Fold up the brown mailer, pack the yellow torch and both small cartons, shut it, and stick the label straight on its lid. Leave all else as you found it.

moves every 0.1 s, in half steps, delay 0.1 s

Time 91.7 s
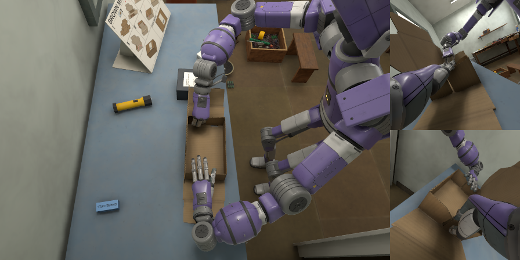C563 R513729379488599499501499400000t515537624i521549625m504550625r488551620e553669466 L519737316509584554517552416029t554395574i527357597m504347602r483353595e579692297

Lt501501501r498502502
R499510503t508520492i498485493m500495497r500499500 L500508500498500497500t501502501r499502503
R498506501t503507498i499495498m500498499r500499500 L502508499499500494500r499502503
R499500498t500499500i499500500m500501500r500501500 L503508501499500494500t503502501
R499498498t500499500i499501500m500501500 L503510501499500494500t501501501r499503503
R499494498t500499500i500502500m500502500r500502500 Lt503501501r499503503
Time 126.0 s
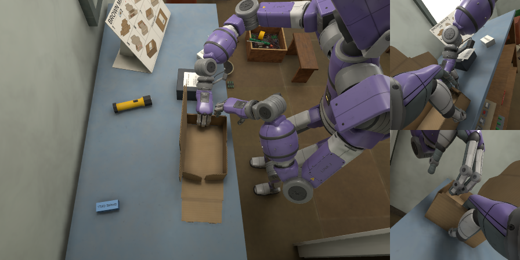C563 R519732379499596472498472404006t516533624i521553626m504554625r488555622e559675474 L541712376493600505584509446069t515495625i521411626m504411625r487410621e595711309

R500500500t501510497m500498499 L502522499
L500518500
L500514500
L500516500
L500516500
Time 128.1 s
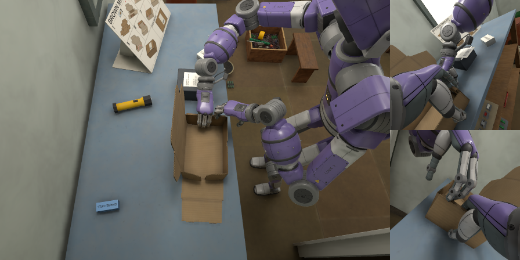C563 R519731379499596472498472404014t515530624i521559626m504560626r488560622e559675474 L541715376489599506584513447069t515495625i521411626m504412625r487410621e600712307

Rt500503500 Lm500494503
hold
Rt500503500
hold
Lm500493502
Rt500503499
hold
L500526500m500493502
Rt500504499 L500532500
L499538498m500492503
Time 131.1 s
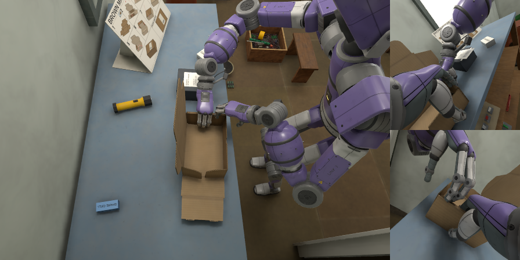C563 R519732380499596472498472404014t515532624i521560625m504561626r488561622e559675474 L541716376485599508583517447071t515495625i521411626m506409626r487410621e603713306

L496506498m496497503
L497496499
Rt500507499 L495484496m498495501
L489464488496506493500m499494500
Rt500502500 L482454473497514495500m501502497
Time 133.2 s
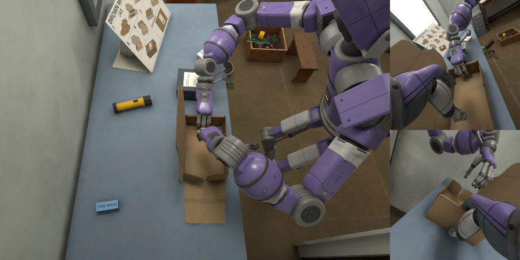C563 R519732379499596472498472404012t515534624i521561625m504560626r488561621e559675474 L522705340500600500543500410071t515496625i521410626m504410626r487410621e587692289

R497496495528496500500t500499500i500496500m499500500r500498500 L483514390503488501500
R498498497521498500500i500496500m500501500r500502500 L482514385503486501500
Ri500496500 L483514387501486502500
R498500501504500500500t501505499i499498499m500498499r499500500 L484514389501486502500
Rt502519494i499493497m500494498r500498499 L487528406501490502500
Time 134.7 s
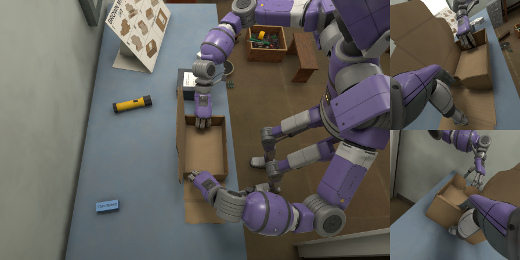C563 R518732379500599489499489401003t517537624i529554625m504556624r488557621e554668468 L518723310498600503559504420086t515503625i521403626m504403626r487403621e601693283

Ri492483492 L489502548504494502500
L485504546503492501500
L482504545502492499500
Rt504528486i504481491r501496499 L486500531m500500499
R501508502 L492500514
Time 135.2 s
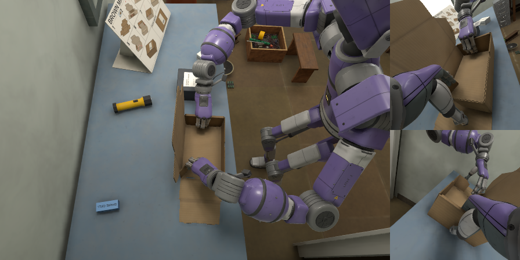C563 R518732379500599489500489401003t515538623i516556625m504556625r487556621e554668468 L515723323497600504564505424086t515503625i521403626m504403626r487403622e598697287

Lr500499500
hold
hold
R501510502t503528487i503480491 Lr500499500
R501514502 L499500498
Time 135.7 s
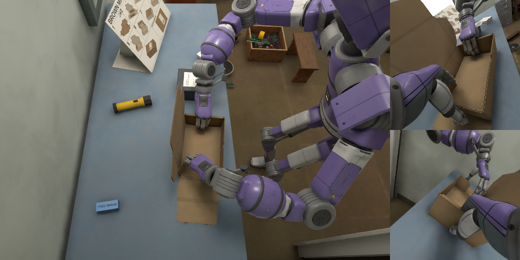C563 R518732379500599489500489401003t515538623i517556625m504556625r488556621e554668468 L514723324497600504564505424085t515503625i521403626m504403625r488403622e598697288

R503518501 L487500494500508500500
R505522501t501528487i497482492r500496498 L474498487500516500500
R506522503 L469500495500514500500
R506522503t502530485i495483492m500492496r500497499 L474500508
L486502512
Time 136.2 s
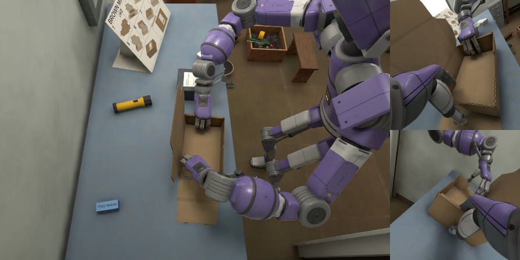C563 R517732379499599489499489401003t517538623i527556625m504556624r488555621e554668468 L510723323497600505558505419085t515503625i521403626m504403625r488403622e593696289

hold
L497500502r499497500
hold
L497500499r499497499
R504516502 L503498485500502500500r499497499
R501512502 L508492465500506500500
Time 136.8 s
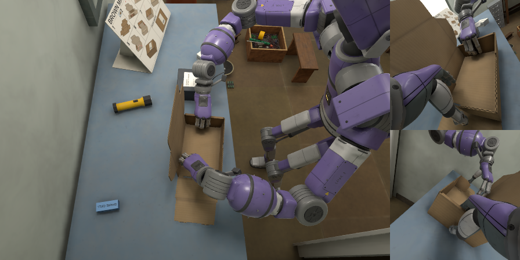C563 R517732379499599489499489401003t517539623i525557625m504556624r488556621e554668468 L509723324497600504558505419085t515503625i521403626m504403625r488403622e591696290

R500508500 L510488453499506498500
R499506498 L507484452496504498500
R497506499 L503480452
L500476452r500501500
L502468455
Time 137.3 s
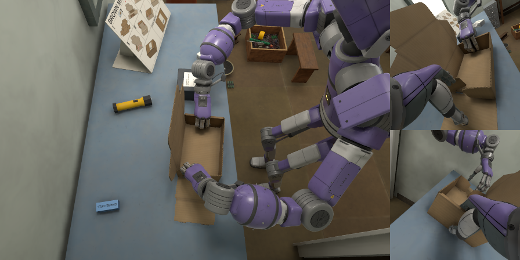C563 R517732379500599490500490401003t517539623i525557625m504556624r488556621e553668468 L511719313498600503555504416085t515503625i521403626m504403625r487401621e592692286

L504458459502498499500r500502500
R499506503498498501500 L513464458504482495500
R500506507 L525480455506464490500
R499506514497498499500 L531494454506452487500
R499506522497496499500 L534500455508448486500
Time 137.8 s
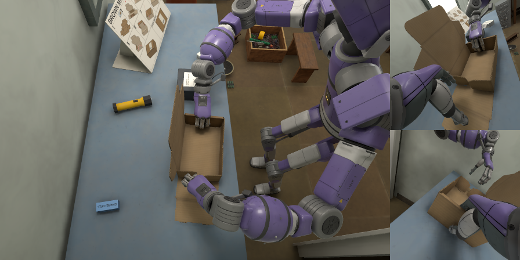C563 R517732380500599488501488401003t517539623i525557625m504556625r487556621e554669469 L515711300503600507572503430085t515503625i521403626m504403625r487403621e598687279

R499506526496494500500 L534504459509450488500
R499506531496494500500 L534506459508450486500
R497506532497494499500 L533510458508448486500e551504489
R497506532497494499500 L533514458508448486500
R498506529497494499500 L533532460507454489500
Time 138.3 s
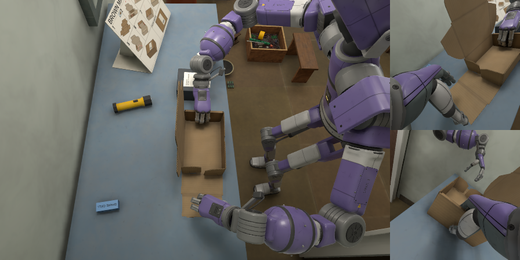C563 R517732385500599485506485401003t517539623i525557625m504557625r487556621e556671472 L523713290508598516594498465085t515503625i521403626m504403625r487403621e609687275

R498506529497494499500 L531550461507458489500
R500506521497494499500 L524568470506466490500
R500506516497496499500 L516572479503476494500
R500506512497498499500 L507556489501488497500
Rt502528487m501490496r501495498 L502524496499496498500
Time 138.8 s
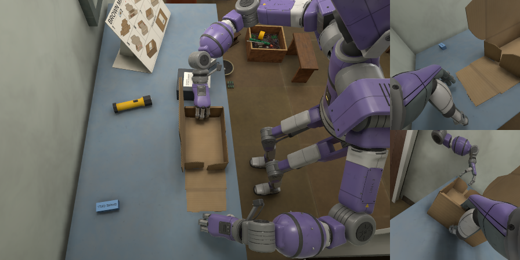C563 R517732390501598482510482402003t517539623i525557625m504557625r487557622e559672475 L529727283510597524599491495085t515503625i521403626m504403625r487403621e620692277

hold
hold
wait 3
L501498502
hold
hold
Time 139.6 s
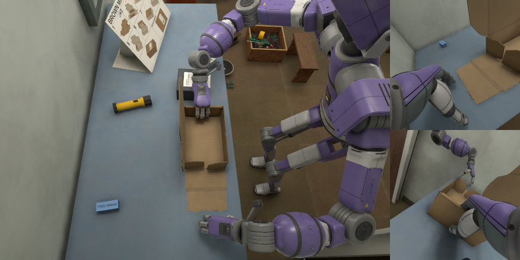C563 R517732390501598482510482402003t517539623i525557625m504557625r488557622e559672475 L530728283510597524599491495085t515503625i521403626m504403625r487403621e621692277

hold
R499504498506502499500t501517493i496488495m500493497r500497499 L502504511489492497500
R499502494512504500500t500503499i499498499m500499499r500499500e486480492 L505508520476486495500
R501504490514506501500t500499500i501501500m500501500r500501500 L506510527469482495500
R502504487517508502500t500499500i501502500m500502500r500502500 L506510527469482495500
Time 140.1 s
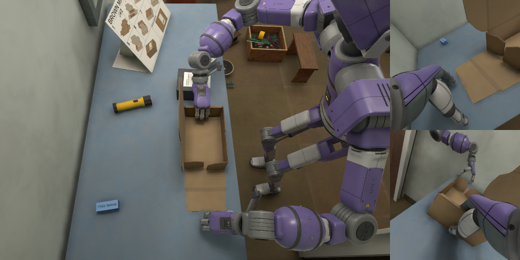C563 R517732390500599487508487401005t517537623i525558625m504557625r488557622e558670474 L530729285511598514599488503085t515503625i521403626m504403625r487403621e622692277

R502504487516506500500t500499500i501502500m500502500r500503500 L506510527469482495500
R501504490514506501500t500499500i500503500m500503500r500503500 L507510524472484495500
R501512495509504499500t500494500i499506500m500506500r500507500 L503512517482490497500
R501518497t499492500i498505500 L500516512
R500520500t499494501i497503500m500504500 L500514507
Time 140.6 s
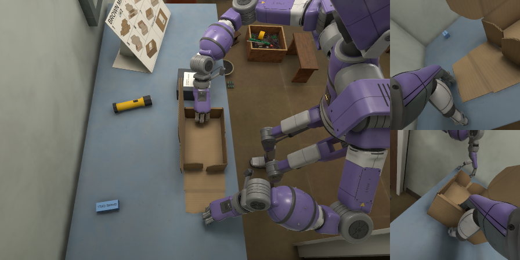C563 R517734388500600498503498400015t517533624i525562625m504563625r488563622e554666471 L532732290514599494597487518085t515503625i521403626m504403625r487403621e621694278

R499522503t499497501i497504501 L500506507
R499522503i497504501m500503501 L499504514
Rt499500500i498506501m500504501 L499504522
Ri498507502
Ri498508502m499505502 L496502514i503502500
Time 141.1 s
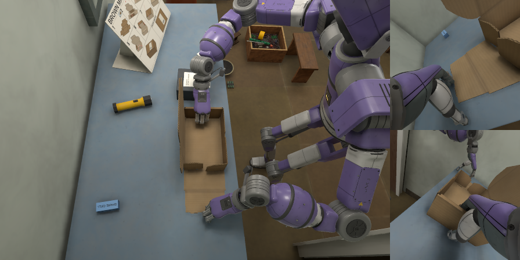C563 R517734387500600497503497400019t516528624i521561623m504563624r488566622e554667470 L532733292514599493597488519086t515503625i516401625m504403625r487403621e620696280

Ri499509503 Li504503500
Rt498500500i499510503m499505503 Li505503501
Ri500511503 Li506503501
Ri500511503m500505503 Li506503501
Rt499501500i500512503m500505503 Li506504501
Rm500506503 L496502498i507504501
Ri501513504 L493500488502506499500
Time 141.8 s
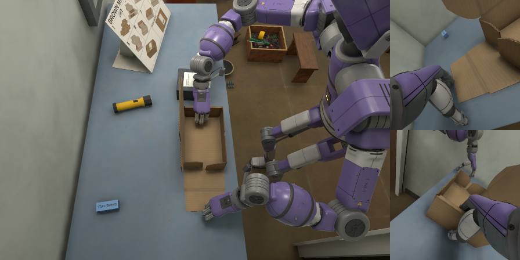C563 R517734388500600497503497400021t515528624i520562624m504564625r488566622e554667471 L532733293514599493597488520086t515503625i518402625m504403625r487403621e620696280

L493502483i507504501
Ri501514503 L495504484
Rt501500500i502514502 L497506490
Ri502515502 L499508498i502500500
L498508504i501499500
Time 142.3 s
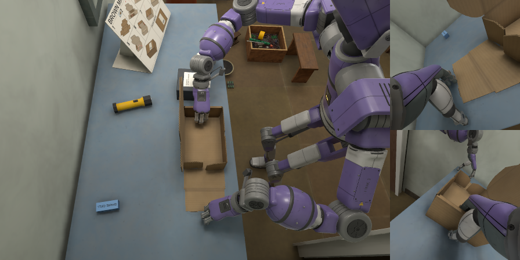C563 R516734388500600497503497400021t514528624i520563625m504566626r488566622e554667471 L531732290513599493598488518084t515503625i526406626m504403625r487403621e620695279

Ri502514502 L499508510i500498500
L498508513i500497500
Rm500504502 L498508513i499497500
L499508510i499496500
hold
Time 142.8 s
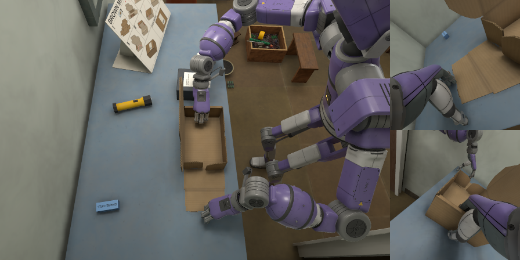C563 R516734388500600496503496400023t515528624i521566625m504566626r488566622e554667471 L531733291513599493598489518084t515503625i522406626m504403625r487403621e620696279

Ri501511502m499503502 Li501495499
hold
Li503495499
L498508501508502498500i503494499
L497508499515502498500i504494499
Ri502510502m500503501 L497506499520502498500
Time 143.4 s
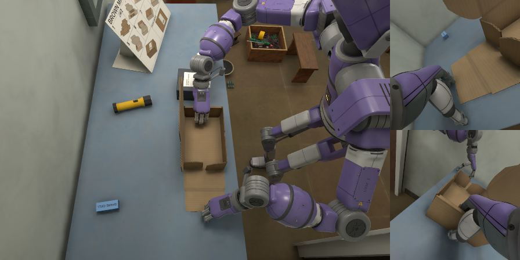C563 R516734388499600496503496400023t515528624i521566625m504566626r488566622e554667471 L531733292513599495598488518084t515503625i519405626m504403625r487403621e620696280

L497504499521502497500
L497500499524502498500i505494499m500500501
L497498499525502499500i505496499
L499496498528502500500
Ri501509502 L499496498531502501500
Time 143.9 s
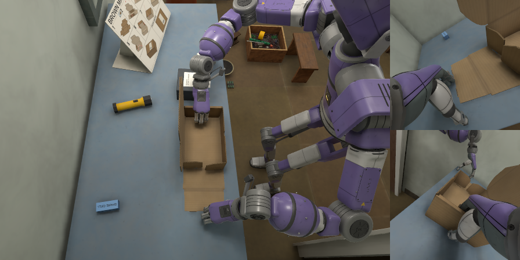C563 R516734388500600496503496400023t515528625i522566626m504566626r488566622e554667471 L531732291513598512598485516087t515503625i520399625m503404625r487403621e621695279

Rm499502501 L497496499531504501500i505502500m501499500
L498494501528504500500
Rt499501500i500509502 L498490504524504502500i505504501
Rm500502501 L499486505524506505500i505505502
L500482507523510508500i506506502
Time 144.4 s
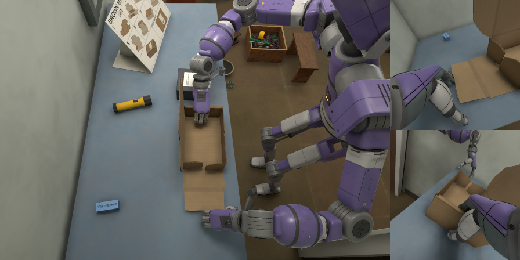C563 R516734388500600496503496400023t515528625i521566626m504566625r488566622e554667471 L531730290512593534598483512088t515503625i520398624m504403625r487403621e622696279

L501482509522514510500i506506502
L500484512521516513500i506507502
Rt500502499 L499488514520518514500
L497484518517520513500i506507501
L494480522514524513500i506507501
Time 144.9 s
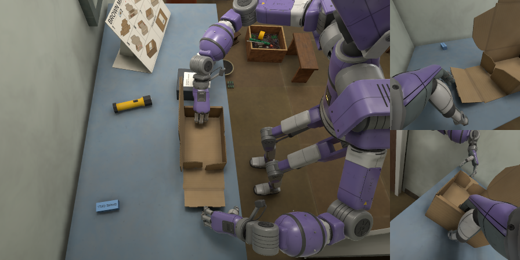C563 R516733388500600496503496400023t515528625i521566626m504566626r488566622e554667471 L531725291506587549600492503087t515503625i520401625m504403625r487403621e623697281

Ri501509502 L495486519508518509500i504505501
Rm501501501 L496490505503508505500i497498500
Li496497500
Li496497499
Ri500508501m500501500
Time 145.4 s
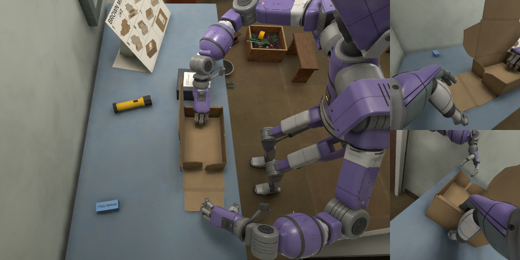C563 R516733388500600496503496400023t515528624i521566626m504566626r488566622e554667471 L530721294506584554600499491085t515503625i523405626m504403625r487403621e621698281

hold
Rm500501500 L497502499
Rm500500501 L496504498
Rt500502500i500502501m500499500r500497500
Rt501507499i500497500m500498500r500495500 L499502498
Rt501512497i500494499m500497499
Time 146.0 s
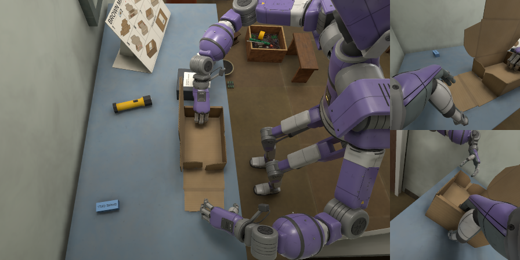C563 R516734388500600496503496400023t515528624i521566625m504566625r488564622e554667471 L530722294506584554600499491086t515503625i521403625m504403625r487403621e621698281

hold
R503516505t502518495i500492498m500496499 L499502498497498499500
R500498504t503530489i499484495m500494498 L498502492491496496500
R499476505t505537482i499479492m500492496 L497502488484492493500
R494450506498502501500t504527486e499470514 L496502486480490493500
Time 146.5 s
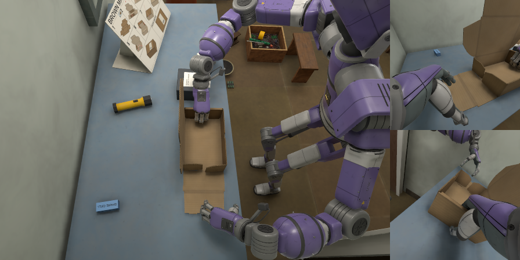C563 R517733388501600498503498400005t516540621i520560624m504560624r488561622e554667471 L530722293506586550600497493086t515503625i521403625m504403625r487403621e621697281

R496442509494504501500t504526486i500481492m501490496r500494498e504468523 L499504487480490493500
R500454507t504525487i500480492r501493497 L500504488480492493500
R499472503i499479491 L499504487480492493500
Rm500490496 L498508485480490493500
R500500500 L498512485483490494500
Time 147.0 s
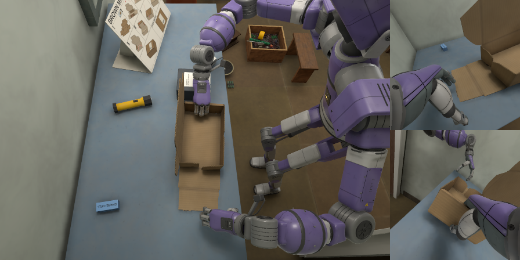C563 R516722389500600495502495400003t517542621i522560624m505560624r488559621e555661474 L529723289508593535599490503086t515503625i521403625m504403625r487403621e621694278

R501504502t502526486r500497499 L499518487485492495500
R501506502497500499500 L500526488488494495500
R500504504493500500500 L500530493494498497500
R499502505491500501500 L500528496
R500502507491500501500 L501516497
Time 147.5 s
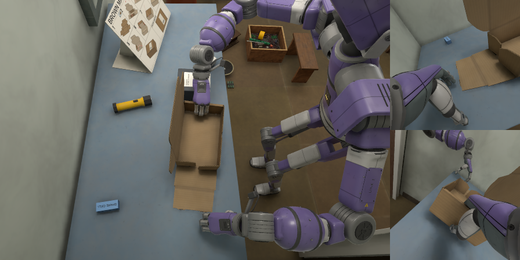C563 R516723390500600492502492400003t517542621i521560624m504559624r488559621e555662475 L529729285510596526599487509086t515503625i521403625m504403625r487403621e621693277

R500500504491500501500
hold
hold
hold
hold
hold
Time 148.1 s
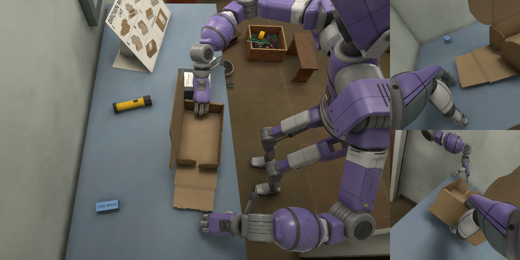C563 R516723391500599488502488401003t517542621i521560624m504559624r488559621e557664477 L529730285510596526599487509086t515503625i521403625m504403625r487403621e622694278

R502498499t501525487i499478490
L501500502
hold
hold
hold
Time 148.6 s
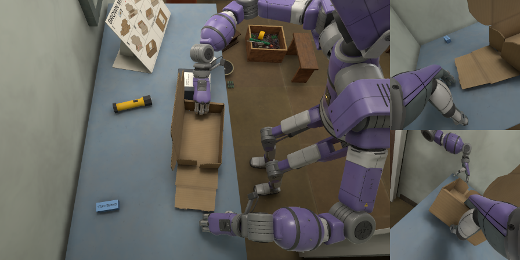C563 R516723390500599488502488401003t516542621i521560624m504559624r488559621e557664477 L530730285510596526599487509086t515503625i521403625m504403625r487403621e622694278

R501496502 L488502500503504501500
R501490502 L477502500507510500500
R500488500 L469504499510512501500
R499488498 L470504501510512501500
L470506501510512501500
L471504503510510501500
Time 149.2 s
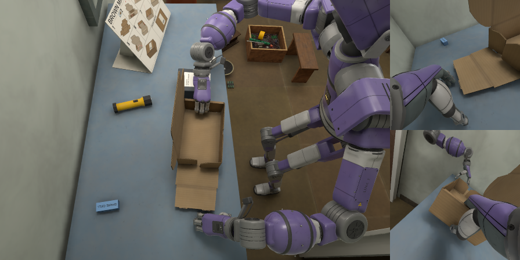C563 R516721391500599488502488401003t516542621i521560624m504559624r488559621e557663477 L524731286512595530599487501086t515503625i521403625m504403625r487403621e615694279

L482502508505506501500
L495500515
L501500518
Rt500525488m500490495 L504502514
R500506500497498499500 L506502510
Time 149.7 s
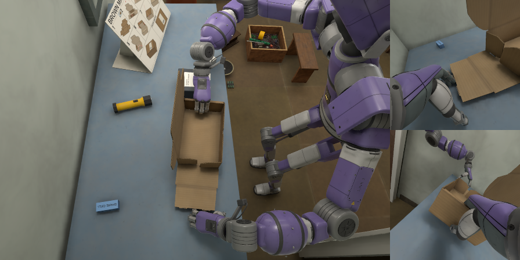C563 R516721390500599488502488401003t516542621i521560624m504559624r488559621e557663477 L521731288513593534599488495086t515503625i521403625m504403625r487403621e611694280

R502512499 L510500506502498499500
R501522497500496500500 L516500504502496499500
R501526497500494500500 L521498504502494499500i502500501
R501532497498492501500 L525500504502494499500
R499534498498492501500 L525498504502494499500
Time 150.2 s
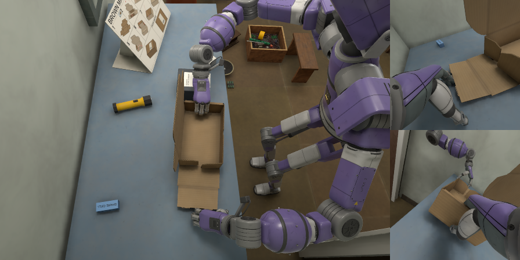C563 R516725391501599488504488401003t516541622i521559624m504558624r488558621e557665476 L524731290512593535599488499086t515503625i520403625m504403625r487403621e614695280

R499534498500492500500 L526500506502494499500i503501500
R501532497500492500500e496512486 L525498504502494499500
R502526499498494501500 L521500504i502501500
R501520497498496501500 L514500504501498497500i502501500
R501512497500496500500t501527486r500499500 L509502504
